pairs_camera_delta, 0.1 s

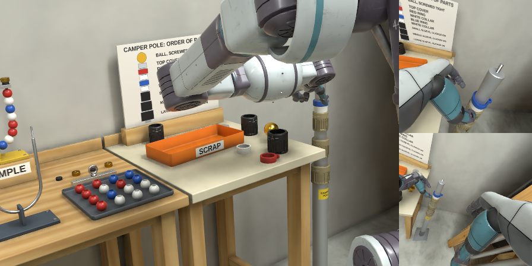R 639 -276 1476, 7 96 28, -18 -27 95, 119, tips 21 -14 152, 30 130 154, 6 130 155. L 385 -114 1711, 51 50 70, 75 13 -64, 43, tips 22 -14 153, 22 -101 155, 9 -54 93. Camera 1367, -7 -96 -29

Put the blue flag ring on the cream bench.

R: position x=-1 y=+0 z=+0 rotation rx=+0.0 ry=+0.0 rz=+0.1 thumb thumb_x=+0 thumb_y=+0 thumb_z=+0 index index_x=+0 index_y=+0 index_z=+0 | L: position x=+20 y=+0 z=+22 rotation rx=+0.4 ry=+0.2 rz=-0.2 grip=-2 thumb thumb_x=+0 thumb_y=-3 thumb_z=+0 index index_x=+0 index_y=+2 index_z=+0 middle middle_x=+0 middle_y=+0 middle_z=+0
